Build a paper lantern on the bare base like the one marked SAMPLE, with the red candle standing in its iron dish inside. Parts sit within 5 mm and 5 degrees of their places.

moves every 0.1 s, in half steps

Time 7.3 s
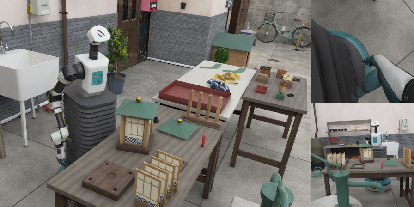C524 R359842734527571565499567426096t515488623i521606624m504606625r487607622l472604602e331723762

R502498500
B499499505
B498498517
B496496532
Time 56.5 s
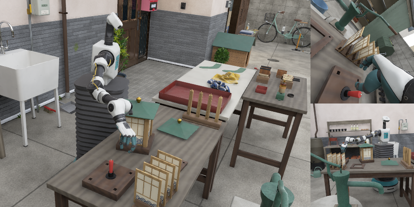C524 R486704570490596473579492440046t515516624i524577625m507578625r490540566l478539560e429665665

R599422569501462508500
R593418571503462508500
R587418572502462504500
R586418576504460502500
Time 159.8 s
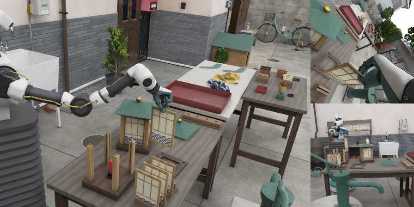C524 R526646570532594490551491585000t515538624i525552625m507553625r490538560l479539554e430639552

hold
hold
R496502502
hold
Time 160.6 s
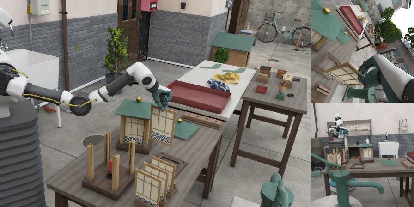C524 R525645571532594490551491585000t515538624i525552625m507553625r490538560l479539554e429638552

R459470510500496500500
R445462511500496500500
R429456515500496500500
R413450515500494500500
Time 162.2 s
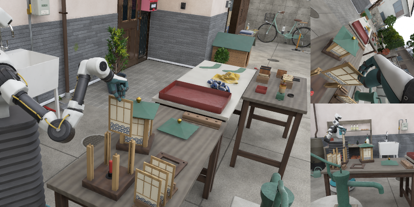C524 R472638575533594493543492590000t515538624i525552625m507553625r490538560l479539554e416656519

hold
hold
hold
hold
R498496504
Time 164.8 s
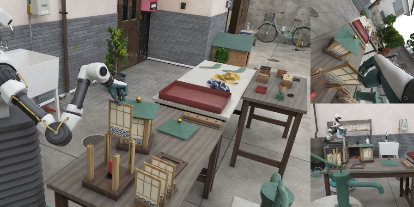C524 R472645576533594493544492589000t515538624i525552625m507553625r490538560l479539554e413660518

hold
R498498502
hold
hold
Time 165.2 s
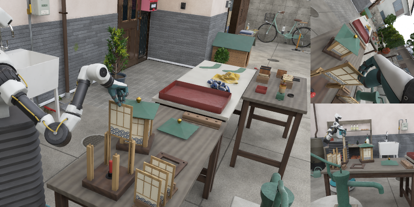C524 R472646576533594493544492589000t515538624i525552625m507553625r490538560l479539554e413660517

R498500502
R498512502
R498528502500502500500
R498548502
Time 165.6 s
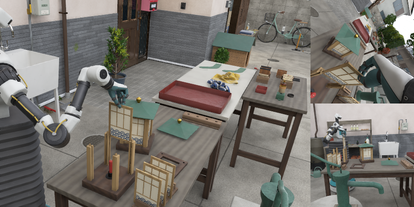C524 R473649576533594493545492589000t515538624i525552625m507553625r490538560l479539554e411661516

R500564502500500502500
R500576502
R498582502
R498582502
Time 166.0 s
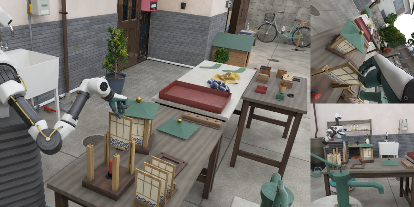C524 R473662576531595493545492589000t515538624i525552625m507553625r490538560l479539554e404666511

R498582502
R498584502
R496584502
R498578502
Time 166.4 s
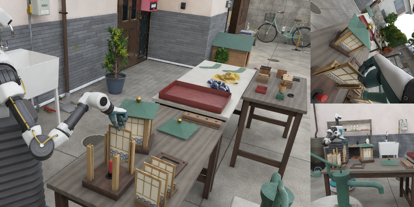C524 R473682576531595493545492589000t515538624i525552625m507553625r490538560l479539554e396674511

R498568502
R498550502
R496534502
R498514502
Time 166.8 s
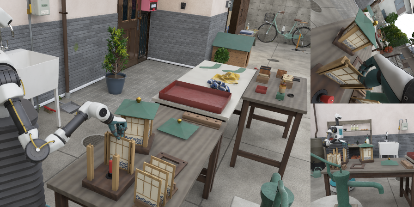C524 R473693576532595493545492589000t515538624i525552625m507553625r490538560l479539554e390679513

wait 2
Rt501512496i498495498m499494497
Rt501500500i500499500m500499500
Rt500498500i500502500m500502500
Rt500496500i500504500m500504500
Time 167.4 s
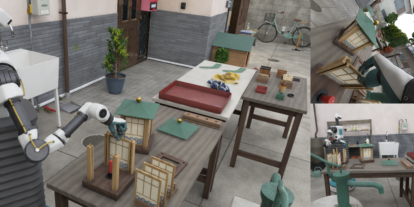C524 R473694576532595493545492589003t515536624i525553625m507554625r490538560l479539554e390680513

Rt500494500i500509500m500509500r500500501l500500501
Rt500494500i500509500m500508500r500501503l500500502
Rt500497500i500506500m499505500r500500503l500499502
Ri499502500l500500502
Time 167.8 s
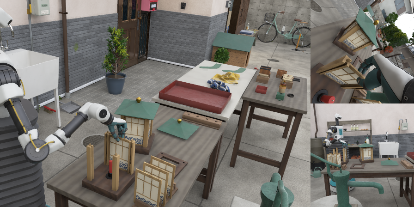C524 R473694576532595493545492589018t515530624i525562625m507563625r490538562l479539556e390680513

Rr500500502l500500502
Rl500500502
Rr500501501
Rr500501501l500500502
hold
R498494502t500496500i500505500m500505500r500501501
R498482502r500501501
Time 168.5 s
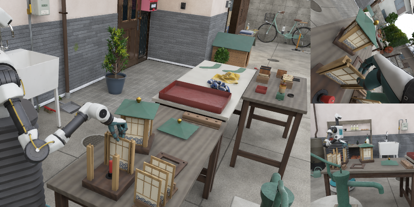C524 R473694576532595493545492589019t515530624i524563625m506564625r490539565l478539560e390680513

R500468500
R508452497498500498500
R519440492496502498500
R542436480496504498500
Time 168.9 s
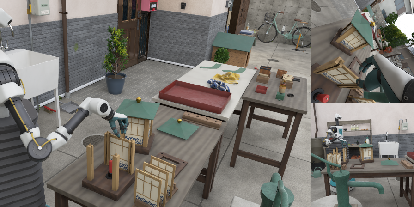C524 R475686575532594491545493589026t515526624i524567625m506568625r490540565l479539560e395676513

R565444467494504499500
R590460451496504496500
R605476439496504496500
R610500431498504498500
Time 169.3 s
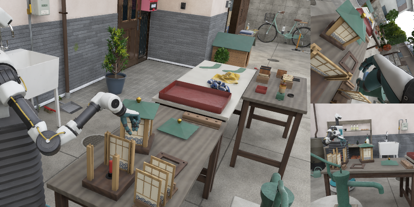C524 R492678566533593487548495588026t515526624i524568625m506568625r490540566l479539560e405668514

R611516427500504498500
R605528427500504496500
R597532428497504492500
R586534435497502488500
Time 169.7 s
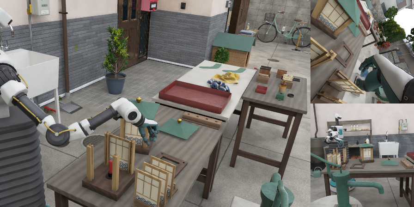C524 R515683551534593486550494586026t515526624i524568625m506568625r490540566l479539560e413662522

R571532445497502486500
R552532457495502486500
R537534468495502486500
R519534484
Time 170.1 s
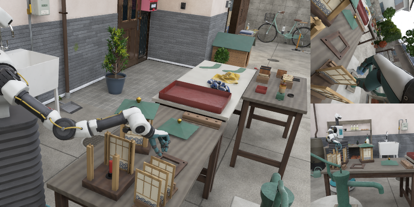C524 R528690541542590484551492586026t515526624i524568625m506568625r490540566l479539560e418658528

R503528494
R496512500
hold
hold
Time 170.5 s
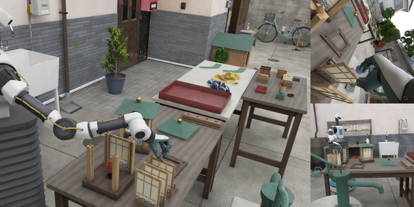C524 R529694540543589483551492586026t515526624i524568625m506568625r490540566l479539560e418658528

R496496500
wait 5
R494494501
hold
hold
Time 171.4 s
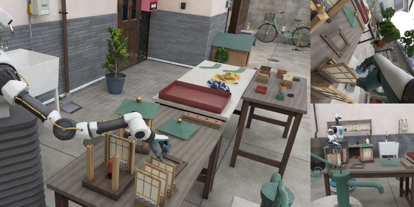C524 R528694540543589483551492586026t515526624i524568625m506568625r490540566l479539560e418658528

hold
R498508502t500504500i500496500m500496500
R498520504
R499526506m500496500
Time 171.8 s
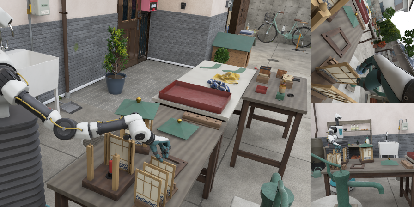C524 R529697540543589483551492586020t515530624i524564625m506564625r490540566l479539560e418659529

R498524504t500503500i500496500m500496500
R496516502i500496500m500496500
R496508500t500502500i500496500m500496500
R496502500t500503500i500496500m500496500
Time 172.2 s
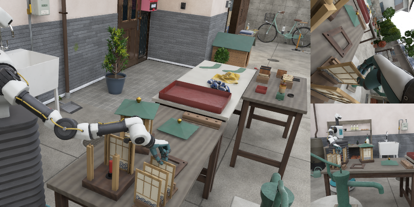C524 R529701541543589483551492586013t515532624i524560625m506560625r490540566l479539560e418659531

Ri500496500m500496500
Rt500503500i500496500m500496500
Rt500503500i500496500m500495500
Ri500496500m500495500
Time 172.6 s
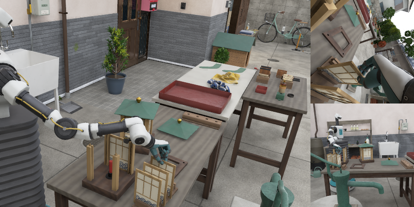C524 R529701541543589483551492586005t515535624i524555625m506555625r490540566l479539560e418659531

Rt500503500i500495500m500495500
Rt500503499i500499499m500498499
Rt501513496i498495498m499495497r500501498l500501498
Rt502522491i497492496m499491494r500500497l501500497
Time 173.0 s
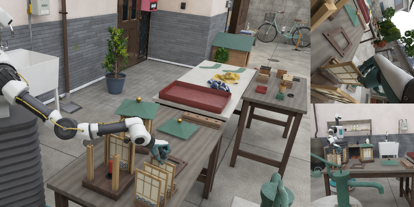C524 R529701541543589483551492586001t515537624i523553625m506553625r490541564l478539559e418659531

Rt503524490i497490496m499490494l501501497
Ri498489495m499488493r500500497l501501497
Rm499488494r500500497
Rl500500498
Rr499497497
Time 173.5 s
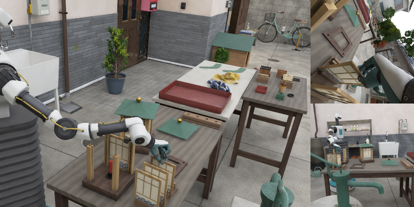C524 R529701541543589483551492586000t515538623i523552625m504553625r491540560l479540555e418659531

hold
hold
hold
hold
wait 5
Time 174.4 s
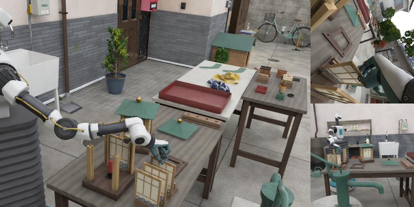C524 R529701541543589483551492586000t515538623i523552625m504553625r490538559l479540554e418659531

R496480500
R496464500
R496446500
R494438503
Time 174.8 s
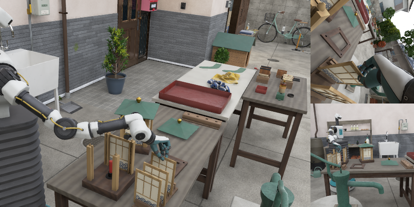C524 R529696541543589483551492586000t515538623i523552625m504553625r490538559l479540554e418658530

R490424505500496500500
R485414508500490500500
R471400515500476500500
R454394523500464500500
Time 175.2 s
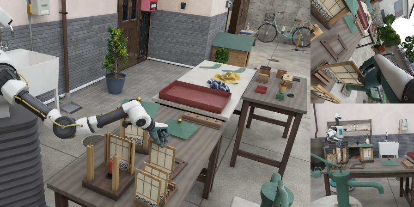C524 R525677543545589488541492591000t515538624i523553625m504552625r490538559l479540554e419655525

R438388526500454500500
R427384529500448500500
R420384526502446500500
R414386521502446502500
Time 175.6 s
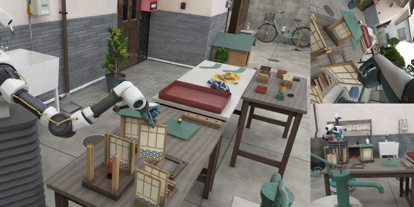C524 R511654549547588504506492599000t515538624i523553625m504552625r490538559l479540554e419647516

R407390513502446502500
R401396512502446502500
R391408511502444500500
R383420516500442500500
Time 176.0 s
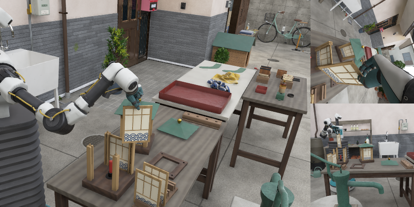C524 R491635552542588521469492595000t515538624i523553625m504552625r490538559l479540554e417638507

R378440522500438502500
R379462532500436502500
R381484540500436502500
R392502543500438502500
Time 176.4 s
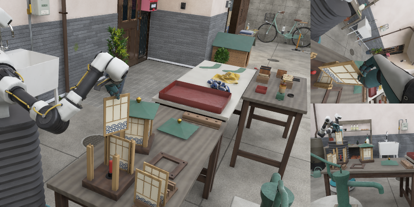C524 R466629559530588536432493573000t515538624i523553625m504552625r490538559l479540554e414633500

R404514542500444502500
R417522536500450502500
R434528529502460504500
R448532523502470504500
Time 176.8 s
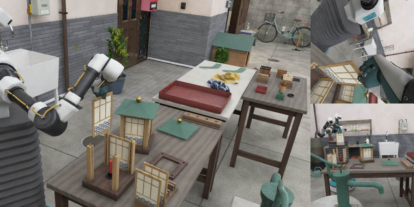C524 R450634565516589544412492547000t515538624i523553625m504552625r490538559l479540554e413634499

R469530513502484502500
R484524506
R494514503500498500500
hold
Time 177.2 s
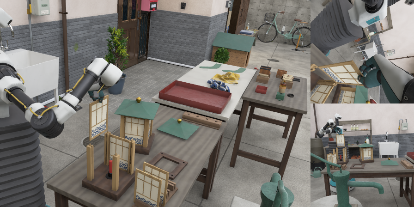C524 R447639566513589545410492543000t515538624i523553625m504552625r490538559l479540554e410634496

hold
hold
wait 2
R500498502
hold
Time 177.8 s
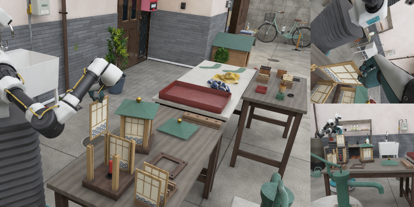C524 R447639566513589545410492543000t515538624i523553625m504552625r490538559l479540554e411635496

R500498502
hold
hold
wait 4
R498500502
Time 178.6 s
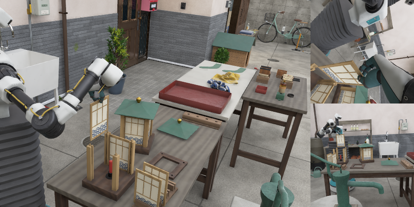C524 R448639566513589545410492543000t515538624i523553625m504552625r490538559l479540554e411635497

R498504502500498500500
R498508502500496500500
R498508502500494500500
R498508502500494500500
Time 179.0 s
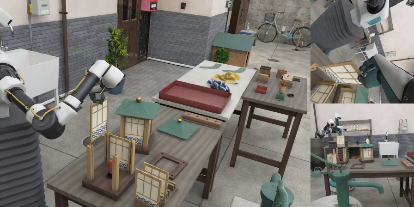C524 R448641566512588545409492540000t515538624i523553625m504552625r490538559l479540554e411636497

R498508500500496500500
R498508500500496500500
R496508500
R496508502
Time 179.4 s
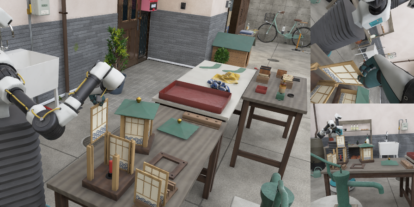C524 R448644566510588546408491538000t515538624i523553625m504552625r490538559l479540554e411637498

R498508502
R498506502
R498506502
R498506500
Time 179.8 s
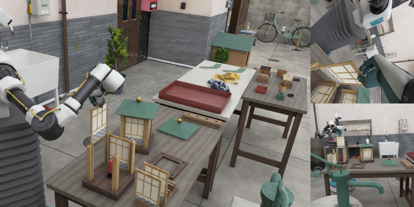C524 R448646566510588546408491538000t515538624i523553625m504552625r490538559l479540554e410637497

hold
hold
hold
R496512504
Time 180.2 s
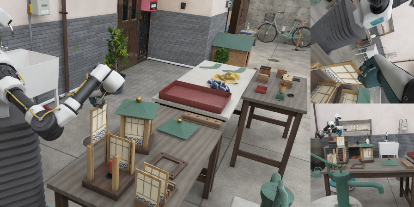C524 R448646566511588546408492538000t515538624i523553625m504552625r490538559l479540554e410637496

R496530504498500500500
R496552504498500498500
R496564504498500498500
R496574502
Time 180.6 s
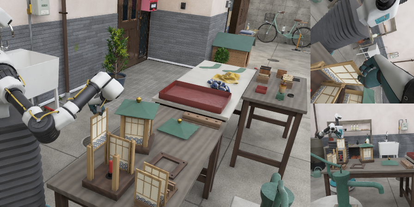C524 R447658567511589544408493538000t515538624i523553625m504552625r490538559l479540554e407639494

R496580502
R496584502
R498584502
R498582502
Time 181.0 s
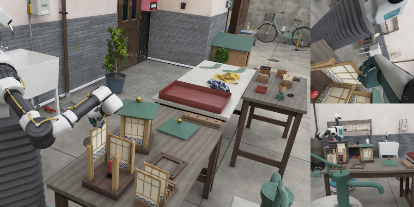C524 R447676567511589544408492538000t515538624i523553625m504552625r490538559l479540554e404644493

R498582502
R498576502
R498566500
R498550500
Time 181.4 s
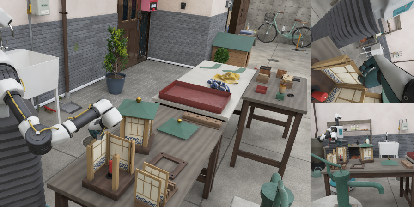C524 R447691567511589545408492538000t515538624i523553625m504552625r490538559l479540554e401653496

R498532500
R498514502
hold
hold
Rt502517494i498492497m500492496
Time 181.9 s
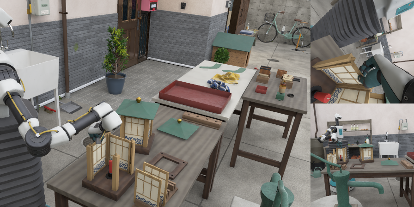C524 R447695567511589544408493538000t515537624i523553625m504552625r490538559l479540554e400656497

Rt501506498i499497499m500497499
Rt500499500i500501500m500501500
Rt500497500i500503500m500503500
Rt500495500i500505500m500505500
Rt500493500i500509500m501510500r500501503l500500502
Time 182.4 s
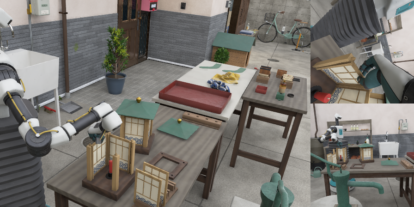C524 R447695567511589544408493538008t515533624i523557625m504556625r490538559l479540554e400656497

Rt500496500i501507500m501508500l500499504
Rm502505500r500502506
hold
Rl501500502
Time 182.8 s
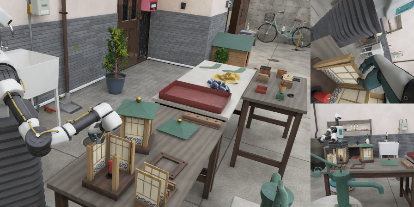C524 R447695567511589544408493538018t515530624i524563625m506563625r490539565l478539558e400656497

hold
Rr500501501
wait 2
R498484500t500496500i500505500m500505500
R500468500
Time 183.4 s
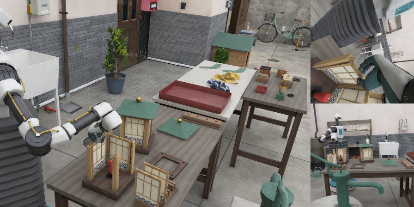C524 R447693567511589544408493538022t515528624i524565625m506565625r490540566l479539559e400656497

R504450500498504500500
R512442499496510502500
R529446491494524505500
R549456483493536507500
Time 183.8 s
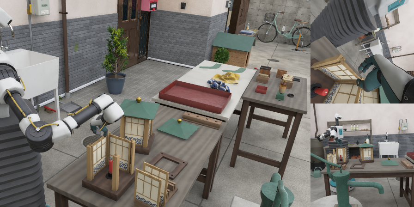C524 R452683565514591540413492549026t515526624i524568625m506568625r490540566l479539559e403649495

R564470478493546509500
R578478472493554509500
R587490465493558507500
R595498461492560505500
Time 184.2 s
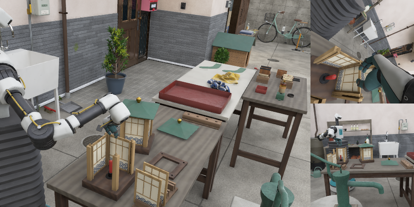C524 R469680558521593528438491578027t515526624i524568625m506568625r490540566l479539559e405647495

R602506454494562503500
R604512450496562498500
R603516444498562498500
R601516442498562498500
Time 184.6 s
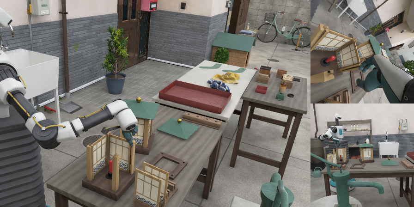C524 R491683547529594515477492597027t515526624i524568625m506568625r490540566l479539559e408649500

R597516442498562498500
R589516447498562498500
R579514450498560498500
R572512453500558500500
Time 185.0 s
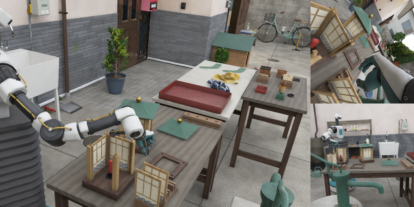C524 R509686535532595501520492598027t515526624i524568625m506568625r490540566l479539559e412652508

R560512460500550498500
R551512467500544498500
R538516474498536496500
R526518481498528496500
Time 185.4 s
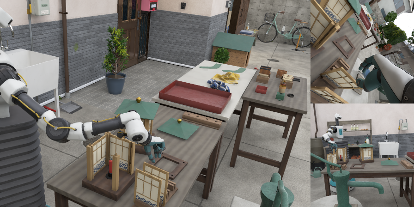C524 R519690528532595492547492588027t515526624i524568625m506568625r490540566l479539559e416653515

R511522489498516498500
R502520496
R496512500
R496502502500500498500
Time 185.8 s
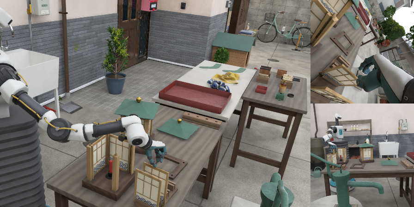C524 R521694527531594490551492586027t515526624i524568625m506568625r490540566l479539559e416654517

hold
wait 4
R494496501
hold
hold
